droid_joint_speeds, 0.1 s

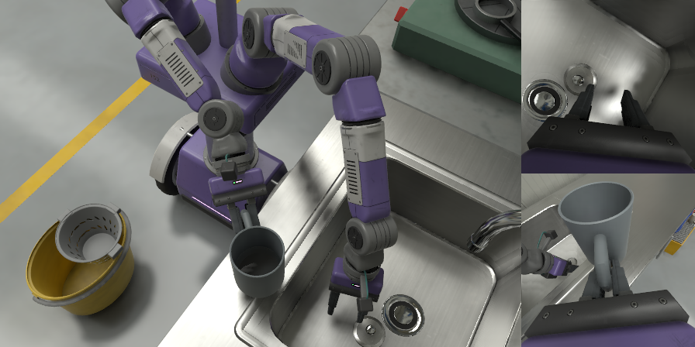R joints -43 67 21 69 92 -24 66, 464 410 235, 53 63 -57, 77 -64 1, 17. L joints 50 39 -4 80 5 29 139, 414 615 46, 33 11 -94, 32 -95 0, 50. Torso joints 147. Camera 771 638 1040, -45 -30 -84, -56 83 0

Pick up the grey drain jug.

[0.00, 0.01, 0.01, -0.01, 0.01, 0.00, -0.02, 1.00, -0.17, 0.07, -0.30, -0.24, 0.07, 0.08, 0.50, 0.47, 0.000]
